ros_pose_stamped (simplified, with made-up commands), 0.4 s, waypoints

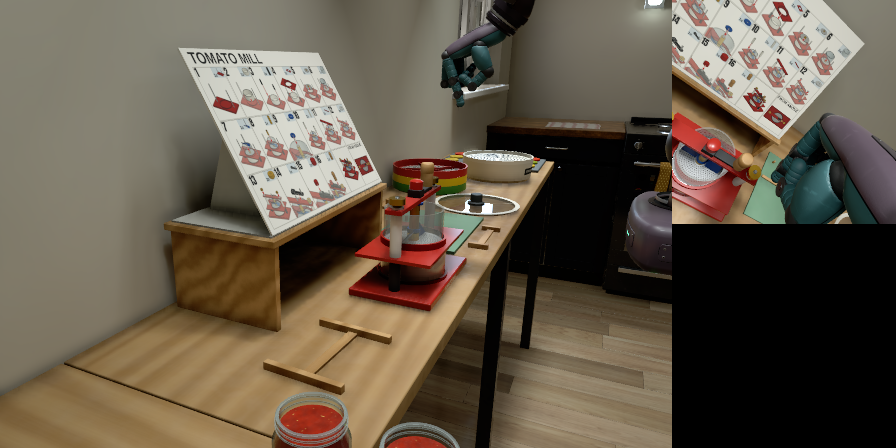R 455 115 331, 1 0 -100, 100 1 1, 0, tips 21 44 80, 18 46 124, 6 44 74, -10 40 66, -22 38 60. Base. Camera 195 1102 395, 44 -85 -29, -89 -46 0
pose: {position: {x: 0.4553, y: 0.1150, z: 0.3308}, orientation: {x: 0.703, y: 0.712, z: 0.002, w: 0.004}}
gripper: {position: 0.0000}
thumb: {thumb_x: 0.0211, thumb_y: 0.0440, thumb_z: 0.0802}
index: {index_x: 0.0175, index_y: 0.0459, index_z: 0.1238}
middle: {middle_x: 0.0059, middle_y: 0.0435, middle_z: 0.0741}
ring: {ring_x: -0.0103, ring_y: 0.0403, ring_z: 0.0663}
little: {little_x: -0.0225, little_y: 0.0383, little_z: 0.0603}
base: {forward: 0.0000, left: 0.0000, turn_left: 0.000}

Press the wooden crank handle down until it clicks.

pose: {position: {x: 0.4537, y: 0.1146, z: 0.3334}, orientation: {x: 0.702, y: 0.712, z: 0.001, w: 0.002}}
thumb: {thumb_x: 0.0211, thumb_y: 0.0444, thumb_z: 0.0803}
index: {index_x: 0.0168, index_y: 0.0480, index_z: 0.1242}
middle: {middle_x: 0.0059, middle_y: 0.0433, middle_z: 0.0747}
ring: {ring_x: -0.0103, ring_y: 0.0403, ring_z: 0.0662}
little: {little_x: -0.0221, little_y: 0.0386, little_z: 0.0603}
base: {forward: 0.0000, left: 0.0001, turn_left: 0.000}
